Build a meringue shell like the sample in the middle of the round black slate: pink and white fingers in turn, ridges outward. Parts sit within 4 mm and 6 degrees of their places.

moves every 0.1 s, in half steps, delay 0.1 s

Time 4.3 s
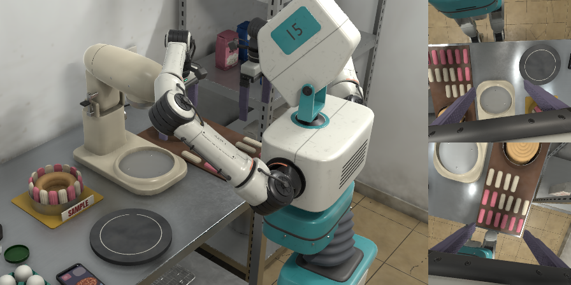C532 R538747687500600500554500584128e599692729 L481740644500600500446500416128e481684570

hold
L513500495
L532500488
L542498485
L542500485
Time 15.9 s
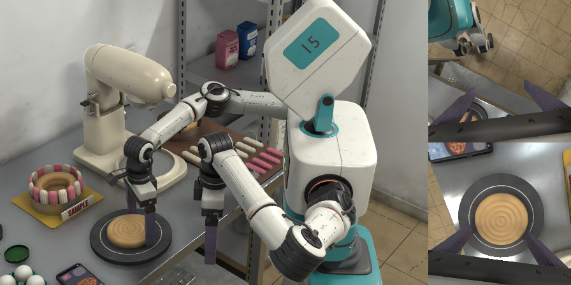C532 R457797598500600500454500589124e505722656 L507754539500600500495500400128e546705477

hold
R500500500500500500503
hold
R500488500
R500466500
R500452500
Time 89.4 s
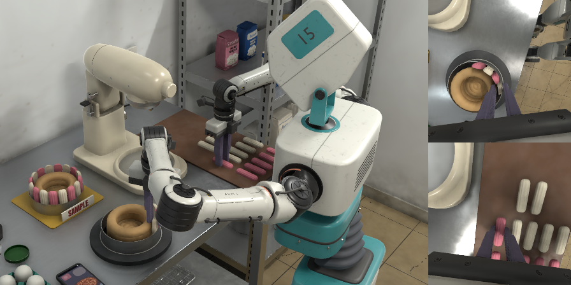C532 R515798689500600500563500578024e576727733 L469781590500600500596500472020e489711517

R490432472492522506500e501468497 L513440525512472488500
R479432446482540510500e498472496 L524448546521450478500
R472452423473554514500e499488498 L529462557523438468500
R465472408464566513500e497502499 L531474563523434462500
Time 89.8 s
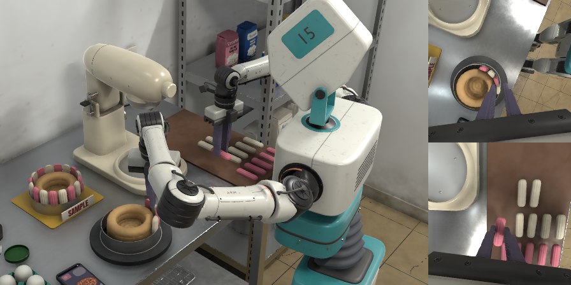C532 R511784681493599491578511562024e576722732 L472769597510599512599490498020e489709518

R463482403459570511500 L533478562521434458500
R463484403456568508500 L533476562519436453500
R463484403453566503500 L530476561515438448500
R461484404450566500500 L528478560510442448500e497508499
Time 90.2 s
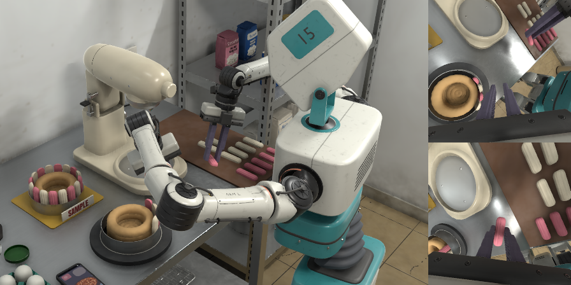C532 R503779660476592470596528509024e573725731 L480763611531588537580455541020e488712517

R463484403446562497500 L522480547508454457500e499506498
R463480403443558494500 L519484533506470467500e500506496
R464476406444552491500 L510492518503484481500
R464472415450544491500
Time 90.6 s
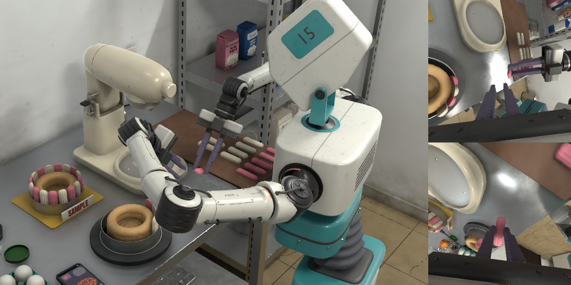C532 R495775638460577450588516455024e569730729 L484760620542575552547434558020e488712517

R467468433466530493500
R473466451481514497500
R479466466491506499500e474484481
R484472478e480480483
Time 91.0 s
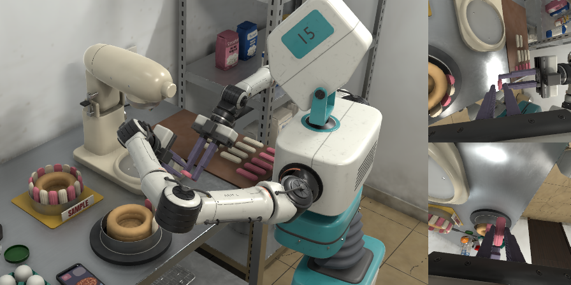C532 R488768625454567442578500438024e562729725 L484760620542574552546433558020e488712517

R491484489
hold
hold
hold
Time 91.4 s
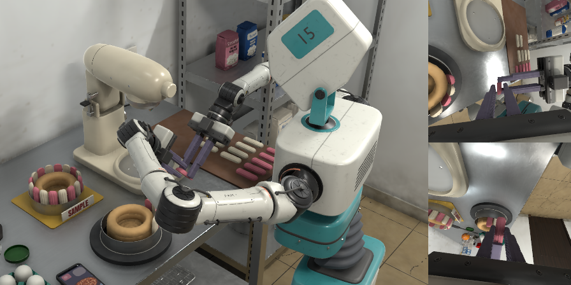C532 R487765623453567442578500437024e560728723 L484760620542575552546433558020e488712517

L500500500500500500492
hold
hold
hold
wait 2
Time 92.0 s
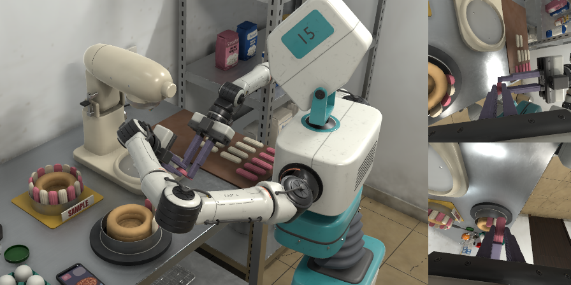C532 R487765623453567442578500437024e560728723 L484760620542575552546433558012e488712517

hold
hold
R500500500500500500508
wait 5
R507490510
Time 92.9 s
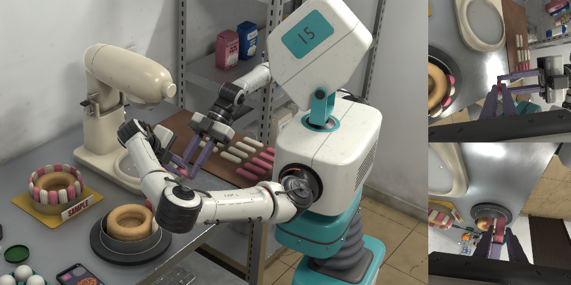C532 R487765623453567442578500437032e560728723 L484760620542575552546433558012e488712517

R518474527503498501500
R533474551510490504500 L498500496502504504500
R547492574523480508500 L495500487501512513500
R551508589534470509500 L491502478500520522500
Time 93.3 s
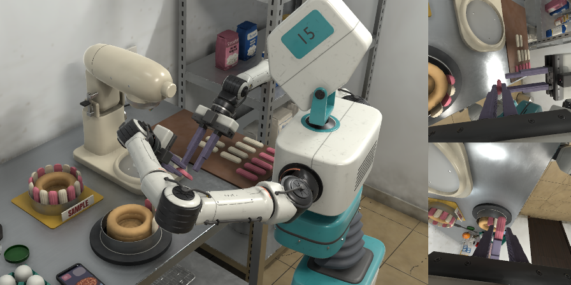C532 R492761631454569444581506441032e569726729 L484760619541575551550434557012e488712517

R552518595539462510500 L486502471501528528500
R552522597541460509500 L483502466500534530500
R553524599540458507500 L482500464499538533500
R553522599539456505500e554494519 L482500462497540534500
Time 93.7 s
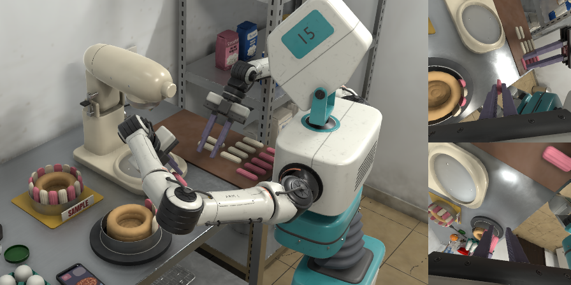C532 R504765652463581455592526470032e583726735 L481760613535583543574447542012e489712516

R551524600538454503500e550496516 L481502460496542532500
R551522600536454502500e549502514 L481502460495542530500
R551522600535454500500e549502512 L480500463495542528500
R553522599534452499500e545500509 L482500462494544527500
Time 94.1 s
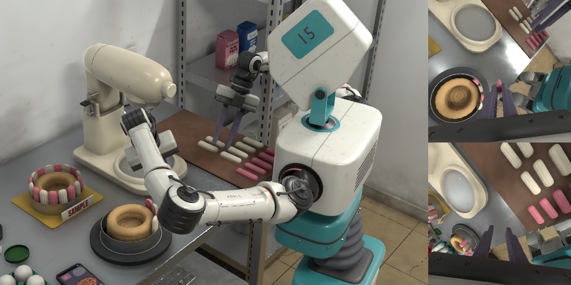C532 R515769674473591467594532511032e594726739 L476760604525592532594469516012e490711515

R554522601533450497500 L481500460491544525500
R552522602531450496500 L479500461490544524500
R552522602529450492500 L480500463490544522500
R552520602528450490500 L482500462488546523500
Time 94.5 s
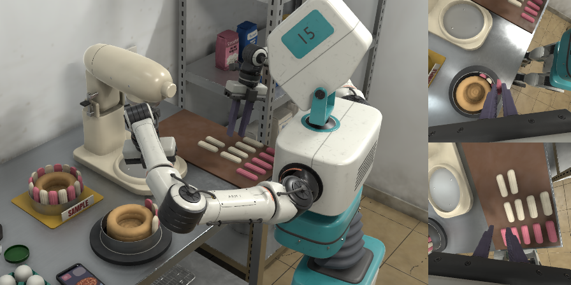C532 R527774696485597481583523551032e604728740 L472760595515597519598488483012e490710515

R552520602526448489500 L481500460487546521500e504490500
R549530594523452488500 L482498462486544517500e506490498
R543548582519460490500 L483498466487542514500e502496499
R531558557514470492500 L486498471488534512500e502496499
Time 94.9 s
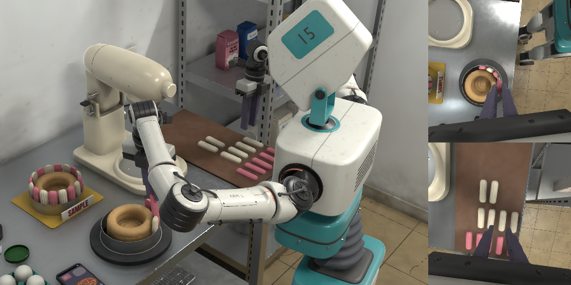C532 R538780717497600495559506580032e612730740 L468760587505600506587499451012e491709515

R514556529508484494500 L489500479491524508500
R504540509 L493500488495516504500
R501518502
L499500498498500501500
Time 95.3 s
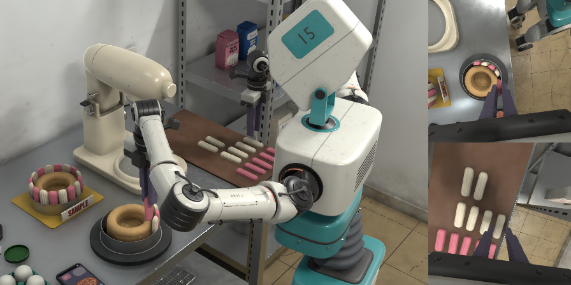C532 R541790723500600500550500586032e614732740 L466760583500600500578500437012e491709514

hold
hold
R499508498500506500500 L501518502
R499516498500514500500 L501536502
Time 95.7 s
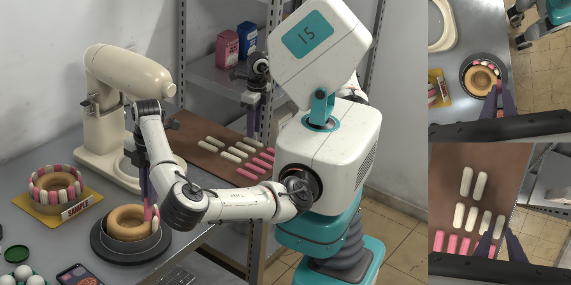C532 R541790723500600500551500586032e614732740 L466760583500600500578500437012e491709514

R499522498500514500500 L500546500
R499522498501512502500 L500550500
R500518500 L501552502
R500516500 L499552503
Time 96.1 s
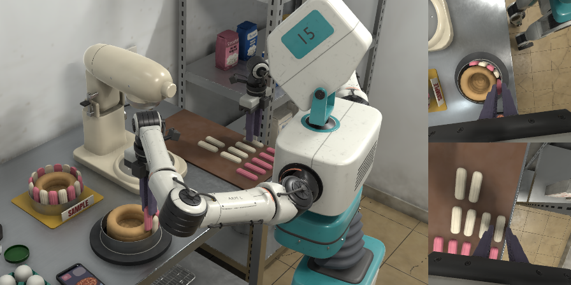C532 R541795722500600500559500581032e614733740 L466769583500600500578500437012e491712513

R500516500 L499546503
R500516500 L500538500
R500512500 L500528500
R500508500 L500518500
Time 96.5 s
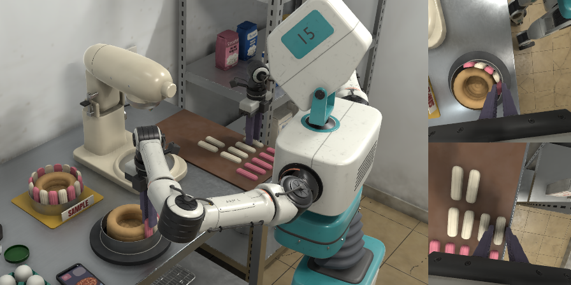C532 R541798722500600500559500581032e615734740 L466780584500600499578500438012e490716513

L500508500e503496497
hold
hold
hold
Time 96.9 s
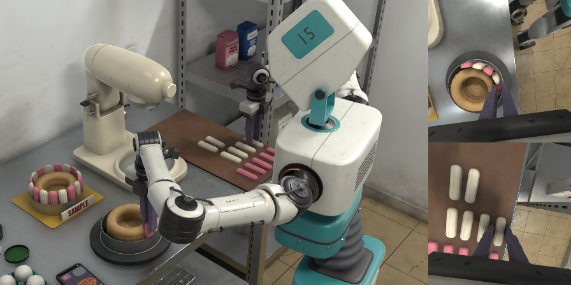C532 R541799722500600500559500581032e615735740 L466782584500600500578500437012e490716513

R500500500500500500492 L500500500500500500508
Re498494501
hold
hold
hold
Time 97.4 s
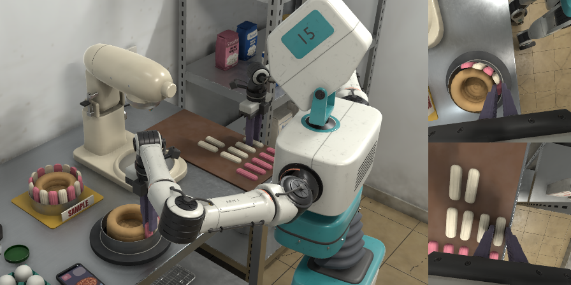C532 R541799722500600500559500581024e615734740 L466782584500600500578500437013e490716513

hold
R500496500 L500496500
R499472498500502500500 L500470500
R498446494498504501500 L502446506504494498500
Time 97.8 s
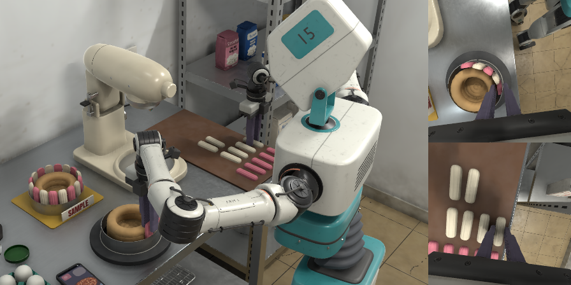C532 R541799722500600500559500581024e615734740 L466782584500600500578500438020e490716513

R486434473493512505500 L513442525511470491500
R473436451490524507500 L524452546517444480500
R460454426484536509500 L529466557519432472500
R450476408478544509500e465490500 L530478559519428468500e498494505
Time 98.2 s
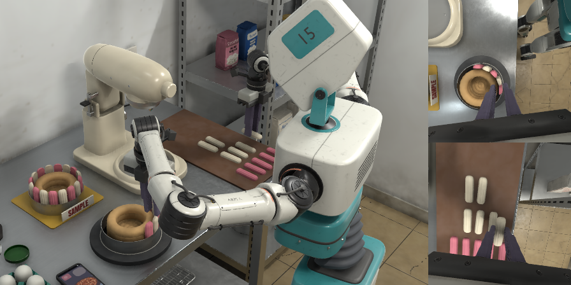C532 R537784714495600495570507571024e610731740 L469769591509599511593496463020e490713514

R447488401473548509500e463492500 L532482560516428465500e500494504
R446490399473548509500 L532482560514430461500e498498505
R447490401473548507500 L530482561510430457500
R446490399470548506500 L530482559508432453500
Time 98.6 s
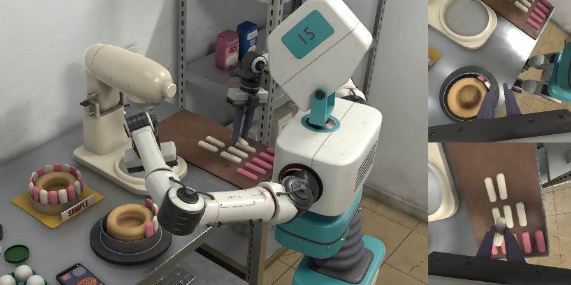C532 R527782695485597482587521544024e603729740 L476765602523593528596474508020e490712515

R448490398467546505500 L530482559505434450500
R448490398466546501500 L529480557502440449500
R446488399465544500500 L524484546501452456500
R444488400465542500500e449506487 L516488532501466467500
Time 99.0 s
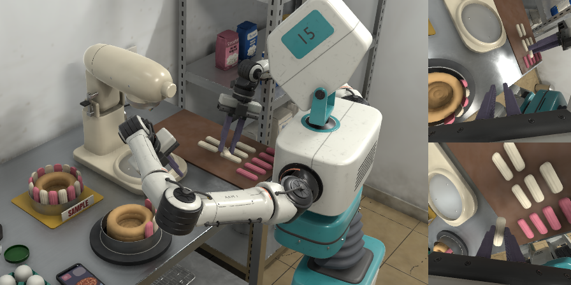C532 R514779670473590466596529499024e589731738 L483761617539579548560439552020e488714517

R446488399462542499500e450504484 L508494518501484482500
R447488401462542497500 L502498506500496496500
R447488401461540495500
R447486401460538493500
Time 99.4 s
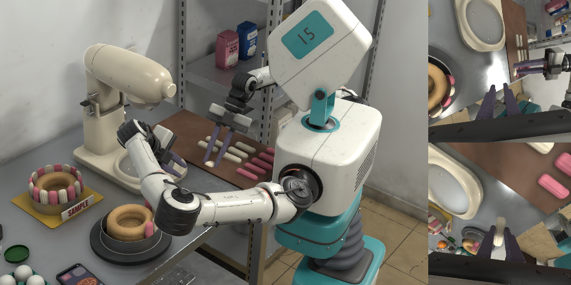C532 R502776648462580453590520462024e577733733 L485760620542574552547433558020e488714517

R450482408462534492500
R452478418467528494500
R461472438479518496500
R470468456488508498500
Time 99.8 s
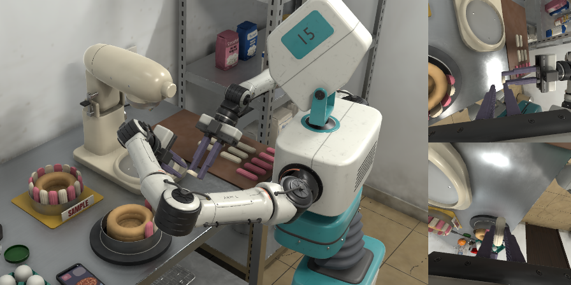C532 R491772629455569443579502439024e565735727 L484760620542575552547433558020e488714517

R476468469
R482472477
R491482489
hold
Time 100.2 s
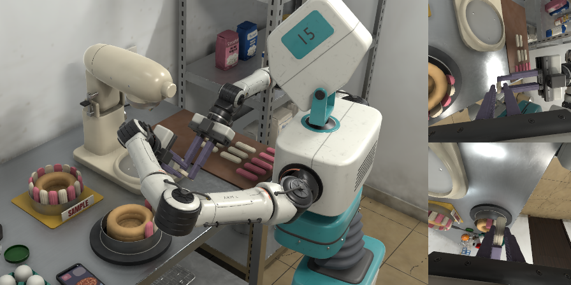C532 R487765622454567442578500437024e559733723 L484760620542575552547433558020e488714517

hold
hold
L500500500500500500491
hold
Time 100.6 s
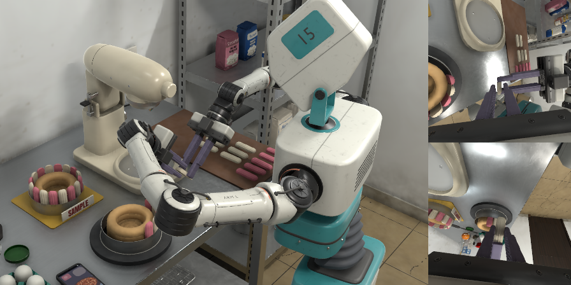C532 R487765622454567442578500437024e560733723 L484760620542574552547433558020e488714517

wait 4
R500500500500500500508
hold
hold
hold
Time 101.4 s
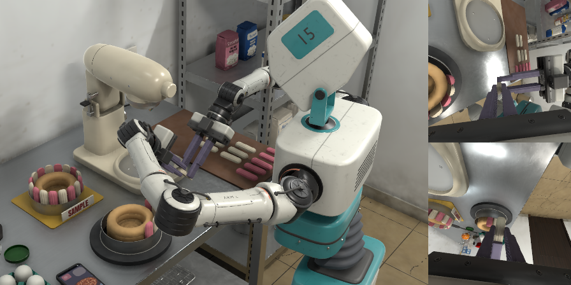C532 R487765623453567442578500437025e560733723 L485760620542575552547433558012e488714517

hold
hold
R507492510
R520476526503498501500e526480519
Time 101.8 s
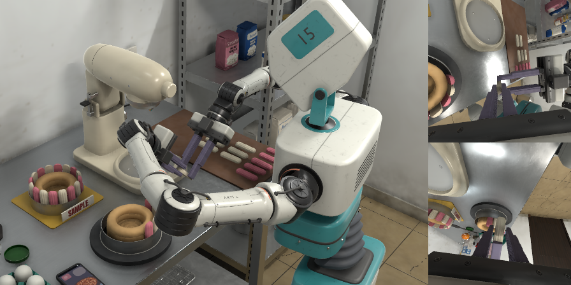C532 R487764623454567442578500437032e560732723 L484760620542574552547433558012e488714517

R539478544515488504500 L497500493501506506500
R556498561536470508500 L489502479504520520500
R565518570550454511500 L479502466506536534500e505492496
R567528571555446511500 L474502455505550543500e507488495
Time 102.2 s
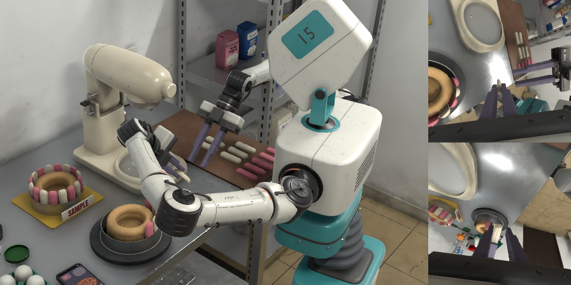C532 R498763636460577450588518457032e569726729 L482760616538579548564440548012e488713516

R568534573555440507500 L472502449503558547500
R568534573554438503500 L469502448502560545500
R568532573550436500500 L468502446499562544500
R571532574549432497500 L468500446498566540500
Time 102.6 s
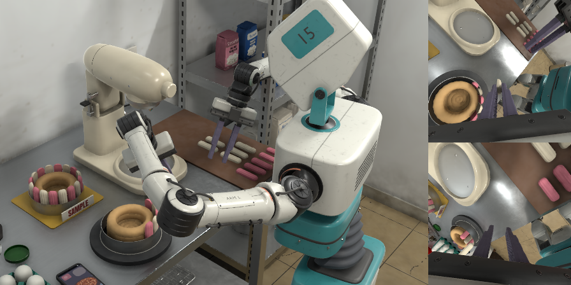C532 R513770652475592469595529510032e574723732 L475760604527590535594468509012e490713515

R569532575546432491500 L469500448496568536500
R569532575542430486500 L469502448493568535500e504492498
R565540570535434485500 L469500448491568534500
R557556563530442485500 L471498447489570531500
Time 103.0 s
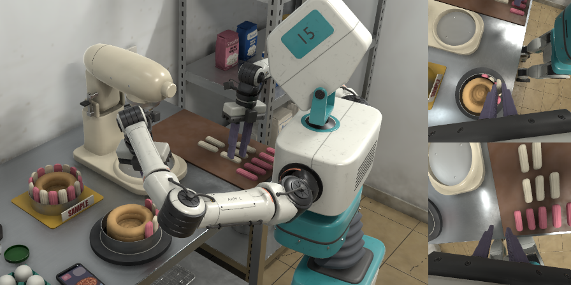C532 R528778667493599490577512563032e578723733 L468760592515597519591494460012e490712514

R541562546523458488500e507514506 L471500447487570525500
R520558522512478493500 L469500448484570524500
R507542506503492497500 L471498453484562520500
L479498466486548513500
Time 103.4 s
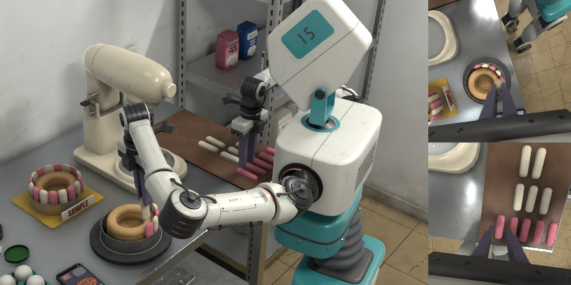C532 R534790674500600500562500578032e579727734 L462760581503600504559502420012e491712513

L489500479491530508500
R500500500 L496500491
R500500500
hold
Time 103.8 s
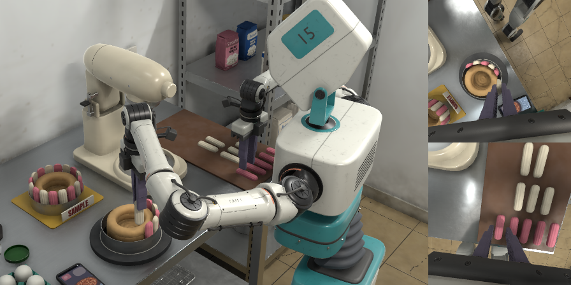C532 R534790674500600500562500578032e579728734 L460760578500600500548500412012e491712513

hold
R500508500 L500518500e503500497
R500516500 L500536500e502506495
R499520498 L500546500e501512493
R499520498 L501552502
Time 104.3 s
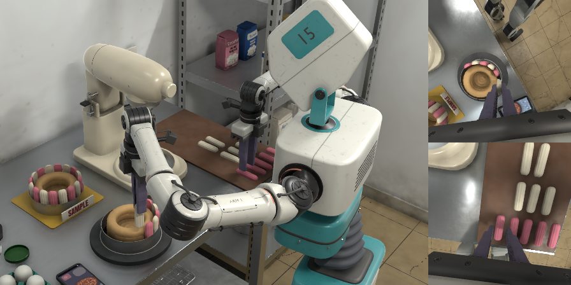C532 R534792674500600500562500578032e579729734 L460764578500600500548500412012e491713512

R500518500 L501554502
R500518500 L501550502
R500516500 L501546502
R500514500 L498540501
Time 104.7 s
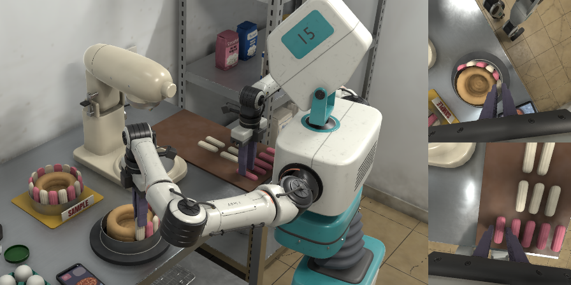C532 R534796674500600500562500578032e579731734 L460775579500600500548500412012e491717511

R500510500 L498528501
R500508500 L500516500
L500508500
hold
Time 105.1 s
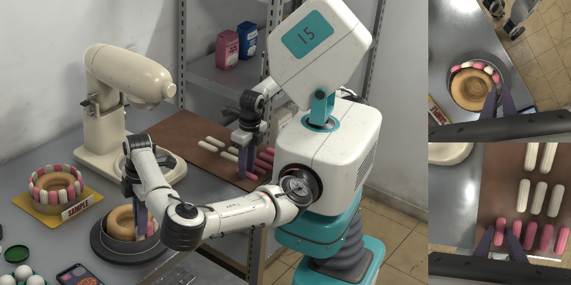C532 R534799674500600500562500578032e579732734 L460782579500600500548500412012e491719510

L500500500
hold
R500500500502500499491 L500500500500500500508
hold
hold
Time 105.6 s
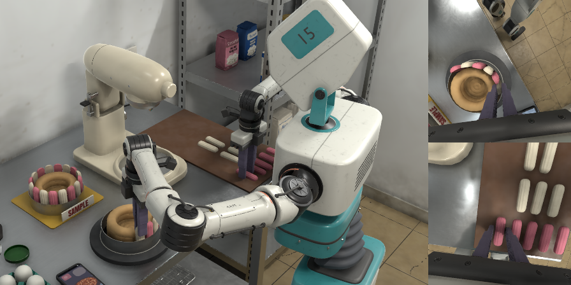C532 R534799674500600501562499578032e578732734 L460782579500600500548500412012e491719510

hold
hold
hold
R500496500 L500496500
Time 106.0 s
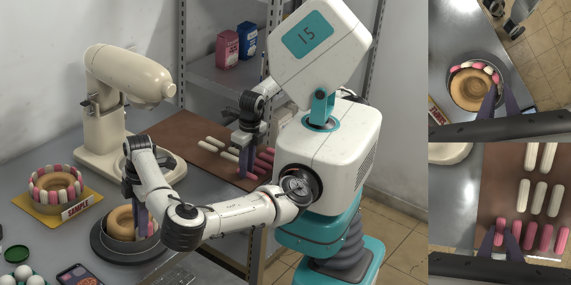C532 R534799674500600501562499578024e578732734 L460782579500600500548500412020e491719510

R500478500 L500474500
R499458498498502501500 L502452504501496497500
R489444489495510504500 L512446519506476493500
R478438479490522507500 L521450534512454488500
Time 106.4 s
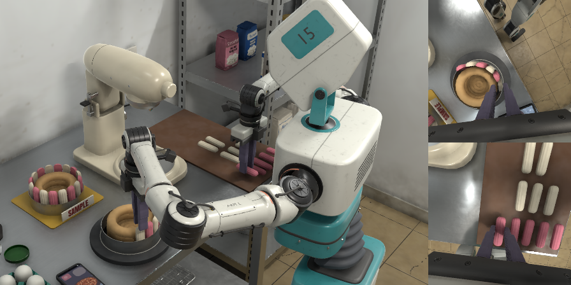C532 R533791673498600499565502576024e578728734 L461774581502600502555501417020e490717512

R464448461482538510500 L526466545514440483500e499484507
R451464447475550513500 L529480548514434477500e499488507
R445478443470556511500 L530488550512432473500e498496505
R444486441467558510500 L529488553512432471500e496500506
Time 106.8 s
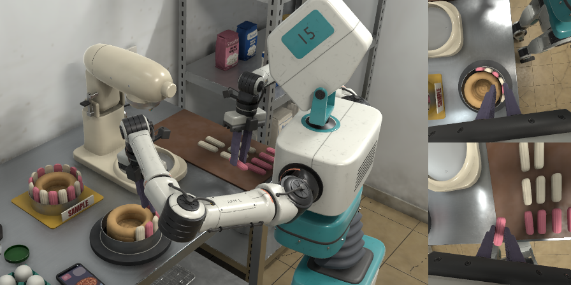C532 R525782664489598486584517552024e577726733 L467768590512598514585497447020e490714513

R444488441466556508500 L529486553509432470500e497498503
R444488441463554505500 L531486552507432466500e499496503
R444486441462554503500 L530488550504434464500e497502503
R445486443459552500500 L530486550503436462500e497502503
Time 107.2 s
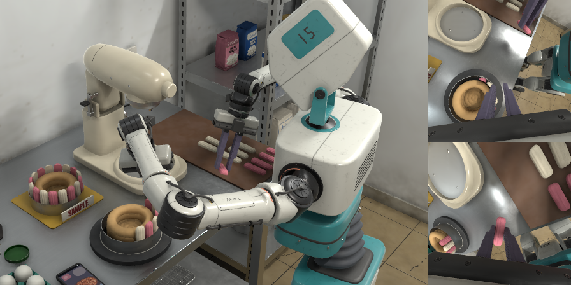C532 R512779651475592469596528506024e574729732 L473765601524592530597476495020e489714514

R445486443455550497500 L530486550502438460500
R447486442455550495500 L530484550499440457500
R444484441454548494500e482522488 L530486550496442454500
R445482443456544493500 L527486547496446454500
